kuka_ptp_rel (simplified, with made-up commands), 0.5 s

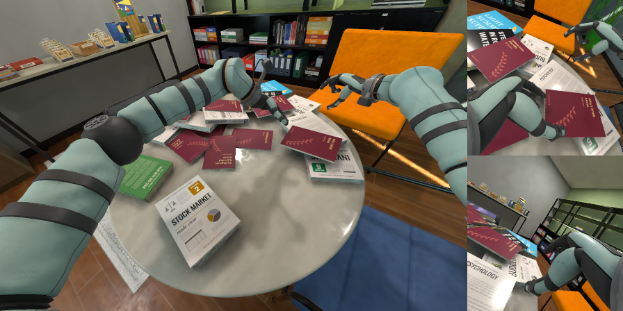R joints 93 34 -24 40 99 -49 -13, 854 -121 855, 32 50 -80, 77 35 53, 40, tips 13 3 104, 12 75 105, 5 37 62. L joints 108 43 -69 58 -85 69 -141, 716 3 848, -37 -75 -55, -86 6 50, 40, tips 13 -3 104, 13 -76 105, 5 -36 62. Torso joints 66. Base. Head 15 24. Camera 294 24 1143, 65 24 -73, 24 -97 -10

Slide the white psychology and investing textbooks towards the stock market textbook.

R: PTP_REL {A1 -0.53, A2 -0.65, A3 0.46, A4 -0.86, A5 0.25, A6 0.56, A7 -1.71}
R: GRIP(40.6)
L: PTP_REL {A1 -0.27, A2 -0.28, A3 0.00, A4 -0.29, A5 0.00, A6 -0.23, A7 -0.17}
L: GRIP(40.9)
